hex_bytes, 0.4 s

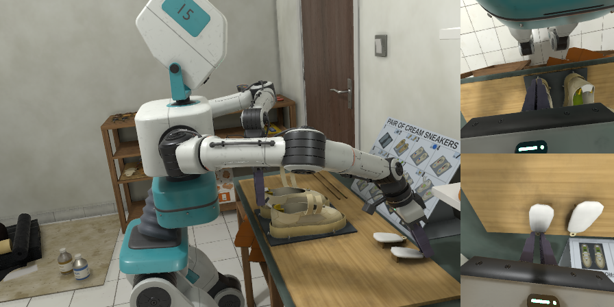R 462 596 919, 42 91 0, 0 0 100, 13. L 42 494 1108, 0 100 1, -14 -1 99, 2. Base. Camera 635, -3 29 96, 99 10 0

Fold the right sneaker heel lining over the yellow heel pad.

800800800800800800F276A37FE7F8800800800F3E800800800
